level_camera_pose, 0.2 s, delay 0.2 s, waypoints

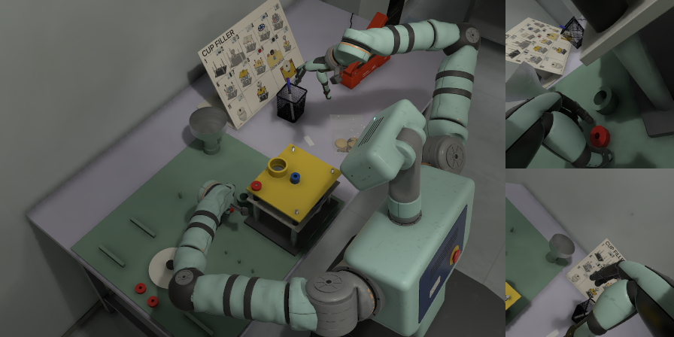R 151 898 1004, 0 100 0, -78 0 62, 81, tips 13 -10 103, 18 89 104, 3 90 105. L -83 1212 839, 0 100 0, -14 0 -99, 27, tips 13 -12 105, 13 -66 106, 5 -36 63. Base. Camera 1993, -1 78 63, 100 1 0
R538724501500600500422500562081t500500500i500500500m500500500 L479803460500600500486500401027t500500500i500500500m500500500 B500500500

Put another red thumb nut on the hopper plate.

L479805460500600500486500401027t500498500i500502500 B501500500
